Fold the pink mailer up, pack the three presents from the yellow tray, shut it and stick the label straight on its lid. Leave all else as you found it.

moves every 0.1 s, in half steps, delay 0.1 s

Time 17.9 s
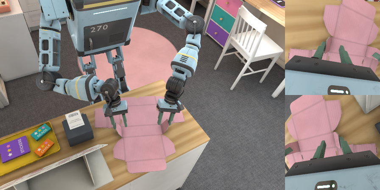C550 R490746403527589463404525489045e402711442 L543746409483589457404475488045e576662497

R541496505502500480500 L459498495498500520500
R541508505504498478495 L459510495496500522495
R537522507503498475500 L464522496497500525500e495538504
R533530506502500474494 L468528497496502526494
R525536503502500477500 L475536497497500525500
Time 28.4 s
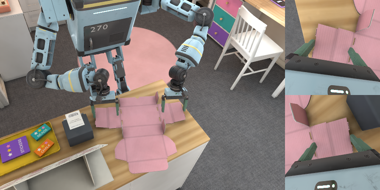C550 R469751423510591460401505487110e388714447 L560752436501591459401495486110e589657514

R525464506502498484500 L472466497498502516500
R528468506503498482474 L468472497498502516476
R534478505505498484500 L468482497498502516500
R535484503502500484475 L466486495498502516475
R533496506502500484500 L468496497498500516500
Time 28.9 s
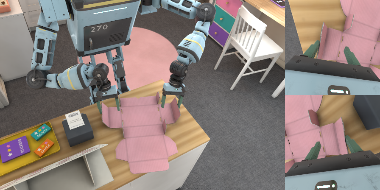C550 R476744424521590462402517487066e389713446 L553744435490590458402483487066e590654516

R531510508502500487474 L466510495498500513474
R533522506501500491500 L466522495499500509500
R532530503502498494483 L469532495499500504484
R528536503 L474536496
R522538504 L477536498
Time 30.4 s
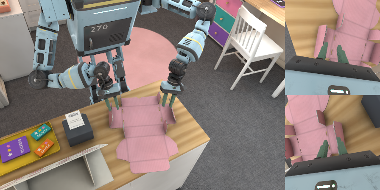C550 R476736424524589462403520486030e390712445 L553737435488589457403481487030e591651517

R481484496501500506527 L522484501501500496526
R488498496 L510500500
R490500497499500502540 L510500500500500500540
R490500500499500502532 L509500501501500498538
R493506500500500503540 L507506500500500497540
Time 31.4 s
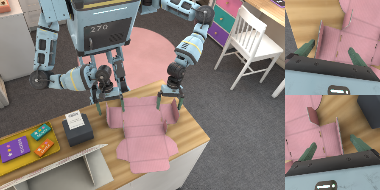C550 R478752425517591462402512486110e393715448 L550752435494591458402487487110e588659512

R510544503 L488544499501500496500
R504522501 L496522502
L499510502
R502510501 L499510502502500501500
hold
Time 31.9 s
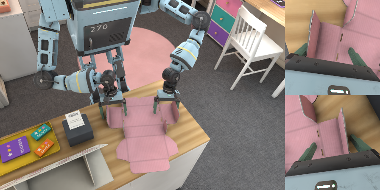C550 R479756425514591460401509486110e395716449 L549757434497591458401491487109e586662509

R504510501
R522508501502500497500 L496506499
R538504503 L492504497
R545502503 L486502495
R529500501 L481498496
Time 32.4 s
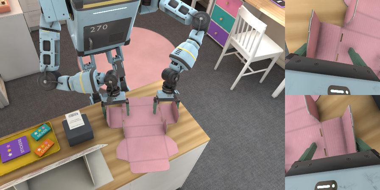C550 R485757425512591461401508487110e401717449 L548757434498591459401491486110e585663508

R517488500 L481488496
R514474501 L482476497
R518466503 L478466496
R524464505 L474464498
R530464507 L468466497500504507500
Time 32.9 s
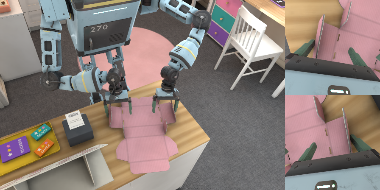C550 R486751425512591461401508487110e404716447 L547751433499591459401492486110e586659509

R534464507503496490500e519492491 L465468497499504509500
R534468507502496487500e513492492 L461470496498504513500
R535474506502498484480 L461474496498502516480
R532476503503500482500 L466478495498500516500
R529478504503500482500 L474478496498500516500e503490502
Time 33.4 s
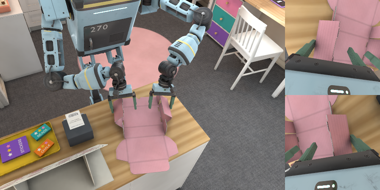C550 R494742426520590462402516487093e408714446 L539743432491590458402484487091e586656509

R516488505 L481488499
hold
R501498498
L500500500
hold
hold
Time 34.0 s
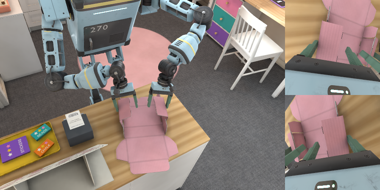C550 R496741427524589462403521487090e409715446 L537741432487589457403479487090e586655509

R497500500 L503498500
R480492498 L522492504
R457478494501500498510 L541478505499500502510
R451442492501500496500 L549442508499500504500
R462416495501500496510e476474475 L544416514500502507513e527450552
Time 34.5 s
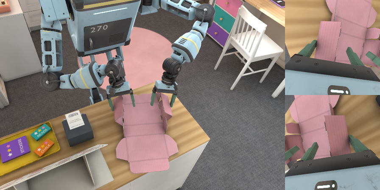C550 R489735426526589463403522487100e403714445 L544735433485589457403478487100e590651514

R516442505500500503500 L520442544500502500500e524460552
R569488513501500513500 L495490578500500493478e522486551
R593528518500500517500 L484520594501498491500e520508547
R588546515498500516500 L482522593501500491460e517514545
R567568509499498514500 L479532591503500490471e513524537
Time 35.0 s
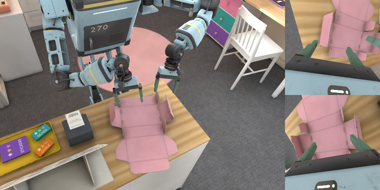C550 R506734429516592463402512486109e422710444 L544731455490590457402483488073e596648528

R550586502499498514500 L478542585503500490464e509534529
R533598492498500516500 L479558574503500490500e505544516
R519596487499500514500 L483570562503500490470e499550502
R509568491501500508500 L489584536501500491500e492554484
R501540498500498503500 L493586513501500491470e486554472
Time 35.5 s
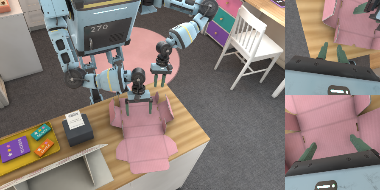C550 R512756427505593463401500486109e432711449 L539750471499591459401493487015e596660531

R498528499 L496556502
R498524499
R498522499
hold
hold
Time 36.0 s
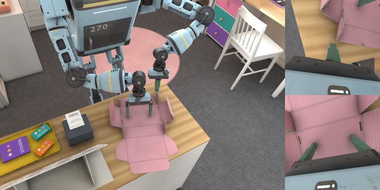C550 R512757427505592462401499486110e433711450 L539754471500591459401495487000e595665528

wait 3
L502500497
hold
L502500497
hold
L502500497
hold
L495500496500498500500
L485500494500496500500
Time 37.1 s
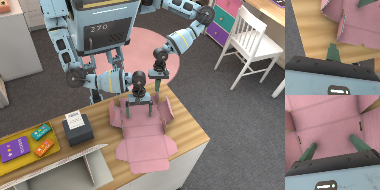C550 R512757427505592462401499486110e433711450 L538754471500591459401494487000e595665528

L484502481
L495502466
L504492461
L506474465503500500500
L510460455504500501500e494458474
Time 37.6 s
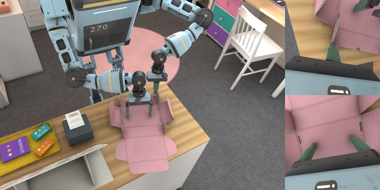C550 R512757427505592462401500487109e433711450 L537751464501592461401495485000e593664522

L511458444506500502500
L512468432510500500500
L512484425516502502500
L513498421519502504500
L514512423516502505500e464492444
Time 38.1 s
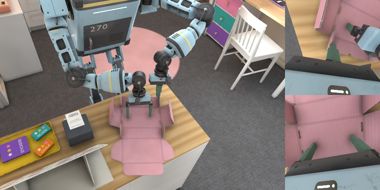C550 R512757426505592461401500486109e433711450 L539742448499596471401495485000e587653511

L511522447513500502500e472502457
L510526475
hold
hold
hold
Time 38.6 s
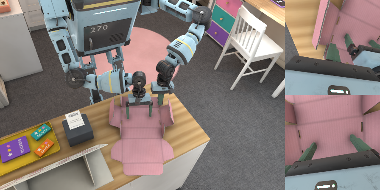C550 R512757426505592462401499486109e433711450 L540745441498597477401495485000e584653505

hold
hold
L502502501
L502504501
hold
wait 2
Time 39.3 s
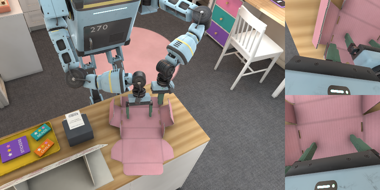C550 R512757426505592462401499486109e433711450 L540745441498597477401495485000e584654505

L499488514491500499500
L497470532485500497500
L495448538484500498500
L496438526487500498500
L502454474491502499500e499474502
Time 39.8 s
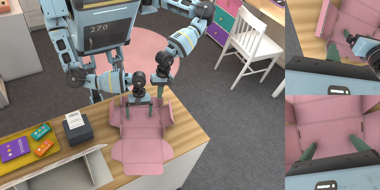C550 R512757426505592461401499486109e433711450 L539734448500594465401495486000e589649514

L505478422496504499500e477484464
L509492395497504500500e466496448
L509500395497504500500e465508450
L509502398496504499500e460512449
L509508395496504499500e455520446
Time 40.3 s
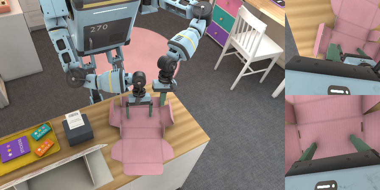C550 R512757426505592461401499486109e433711450 L542732421499593462401495489000e581648502

L511516397496504499500e452530448
L511522397494504501500e446538449
L509532405494504501500
L509546413496504499500
L508566434496504499500
